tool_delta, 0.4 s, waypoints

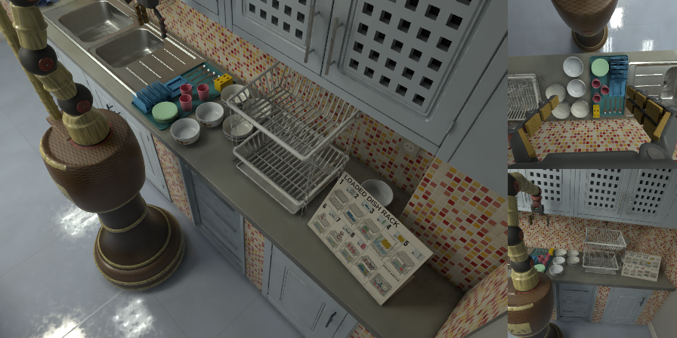R -411 897 1425, 0 100 0, -70 0 71, 132. Base. Camera 1424, 0 79 61, 100 0 0

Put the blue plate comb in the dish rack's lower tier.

R499501573499501501500 B500500500
